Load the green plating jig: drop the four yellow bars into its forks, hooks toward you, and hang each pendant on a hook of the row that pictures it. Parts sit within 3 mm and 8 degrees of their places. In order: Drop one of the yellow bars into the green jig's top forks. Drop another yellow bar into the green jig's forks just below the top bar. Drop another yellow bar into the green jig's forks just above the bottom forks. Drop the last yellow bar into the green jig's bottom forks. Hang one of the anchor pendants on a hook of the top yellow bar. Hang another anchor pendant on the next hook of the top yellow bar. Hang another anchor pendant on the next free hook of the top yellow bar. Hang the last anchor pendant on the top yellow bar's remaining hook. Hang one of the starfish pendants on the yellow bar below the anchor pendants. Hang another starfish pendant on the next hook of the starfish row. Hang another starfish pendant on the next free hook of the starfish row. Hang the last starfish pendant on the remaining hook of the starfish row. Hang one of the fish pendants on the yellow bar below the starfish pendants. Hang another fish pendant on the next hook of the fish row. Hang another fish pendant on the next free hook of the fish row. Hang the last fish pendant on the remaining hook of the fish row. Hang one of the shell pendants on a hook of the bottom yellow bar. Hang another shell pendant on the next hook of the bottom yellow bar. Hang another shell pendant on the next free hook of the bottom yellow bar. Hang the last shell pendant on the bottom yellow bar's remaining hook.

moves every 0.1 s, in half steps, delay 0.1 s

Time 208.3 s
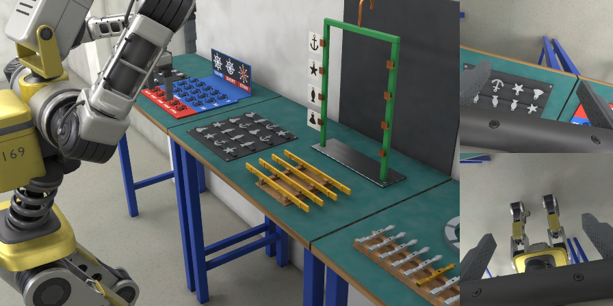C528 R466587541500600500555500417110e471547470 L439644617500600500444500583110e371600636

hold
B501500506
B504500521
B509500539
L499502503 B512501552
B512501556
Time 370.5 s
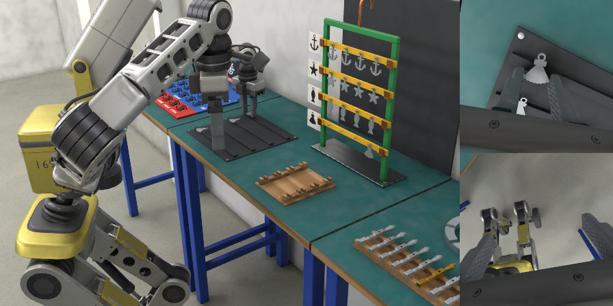C528 R489610470500600500504500400110e442587424 L506686669500600500570500429032e435627661

L537456435513504483500
L547474414518506477500e511488496
L551488407519506475500e521488493
L551494402519504475500e530486488
L551494402519504475500
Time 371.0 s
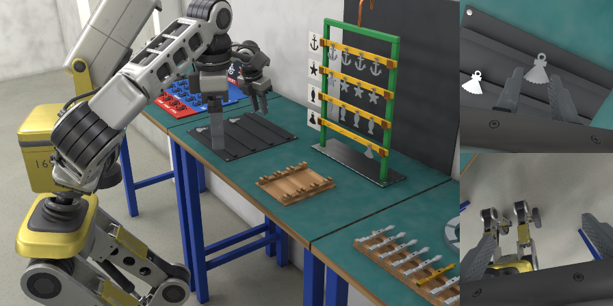C528 R488610470500600500504500400110e442586424 L518678647521596516567498425032e438623660

L553492402519506475500
L553492402518506473500
L552492404518506473500
L552492404519506475500
L551492402521506474500
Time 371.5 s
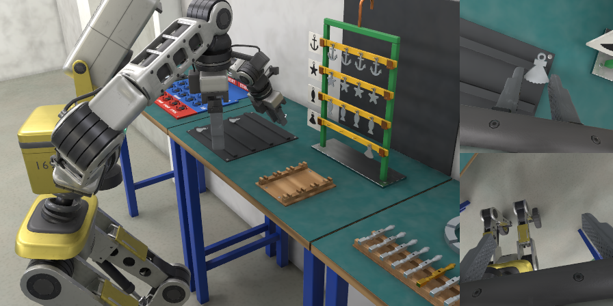C528 R488610470500600500504500400110e442587424 L531676623542586530562496422032e450621653

L551490402521504474500e577488436
L551490402519504475500e576488426
L554490404519506475500
L554490404521506474500
L556488405520506472500
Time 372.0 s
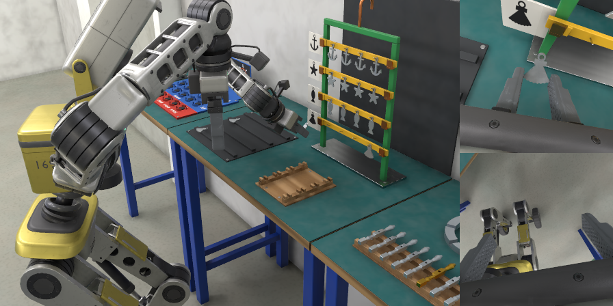C528 R489610470500600500504500400110e442587424 L545673597562567541558497418032e471619635

L559488406520506472500
L561490407519506475500
L566490414519506476500
L567492429518506477500e526518402
L557498455513504483500
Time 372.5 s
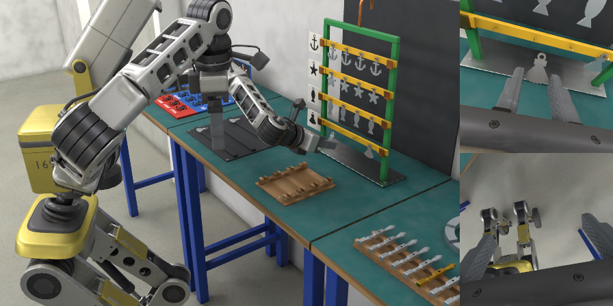C528 R488610470500600500504500400110e442586424 L562671573577542548553499415032e484623608

L544504479507502489500
L524504496
L509502501
hold
hold
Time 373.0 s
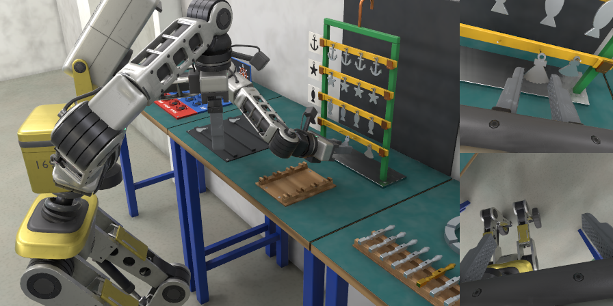C528 R488610470500600500504500400110e442586424 L570671568580534549552500415032e487626597

L509504508503502501500
L515506512
L517508513
L516508509
L513508508503500497500
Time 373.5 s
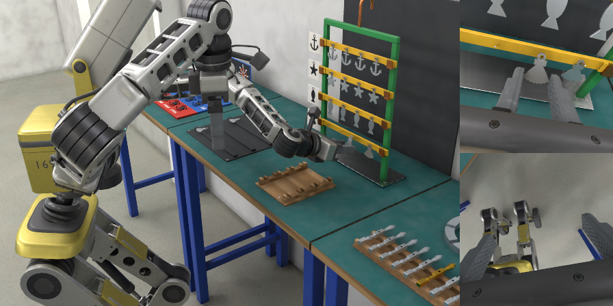C528 R488610470500600500504500400110e442586424 L573672571581534549551501414032e487627597

L513508508508500491500
L513508506508500487500
L510504505509500484500
L508504506509500484500
L508504506508500487500
